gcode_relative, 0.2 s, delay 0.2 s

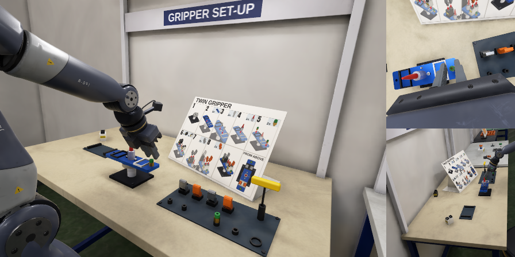R 426 19 114, 53 3 -84, 5 -100 -1, 20. Base. Camera -42 -423 373, 82 51 -26, 54 -84 5

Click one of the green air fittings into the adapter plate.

G91 G1 X0.0 Y0.0 Z0.0 A0.0 B0.0 C0.0 S0.0
